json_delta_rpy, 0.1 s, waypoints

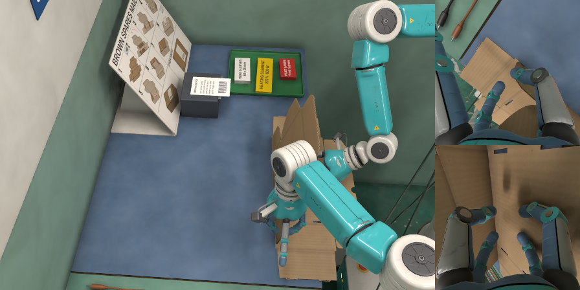R 465 -11 809, 77 2 -64, -46 70 -54, 45, tips 0 -29 123, 29 0 123, 0 29 123, -28 0 123. L 533 190 877, 0 15 -99, 100 -5 -1, 15, tips 0 15 123, 96 0 109, 0 -14 123, -97 0 108. Base. Camera 641 736 1821, 5 -64 -77, -100 -7 0

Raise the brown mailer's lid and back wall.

{"right": {"position": {"x": -1.0, "y": -1.1, "z": -7.3}, "rotation": {"roll": 0.1, "pitch": 0.4, "yaw": -0.3}, "grip": 0.45, "thumb": {"thumb_x": 0.0, "thumb_y": -0.2, "thumb_z": 0.2}, "index": {"index_x": 17.1, "index_y": 0.0, "index_z": 2.1}, "middle": {"middle_x": 0.0, "middle_y": 12.1, "middle_z": 2.1}, "ring": {"ring_x": -0.2, "ring_y": 0.0, "ring_z": 0.1}}, "left": {"position": {"x": 28.8, "y": 5.9, "z": -11.7}, "rotation": {"roll": -0.6, "pitch": -0.1, "yaw": 0.0}, "thumb": {"thumb_x": 0.0, "thumb_y": -0.1, "thumb_z": -0.1}, "index": {"index_x": 0.8, "index_y": 0.0, "index_z": -0.8}, "middle": {"middle_x": 0.0, "middle_y": -0.3, "middle_z": 0.1}, "ring": {"ring_x": -0.4, "ring_y": 0.0, "ring_z": -0.4}}}
